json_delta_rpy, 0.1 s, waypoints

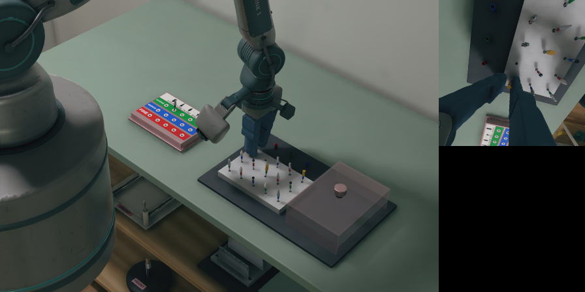R 532 -132 41, 1 4 -100, -100 8 0, 12. Camera -487 -834 1081, 60 47 -64, 62 -78 1

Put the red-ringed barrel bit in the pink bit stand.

{"arm": {"position": {"x": -0.7, "y": -0.5, "z": -0.6}, "rotation": {"roll": 0.0, "pitch": 0.1, "yaw": -0.3}, "grip": 0.00}}
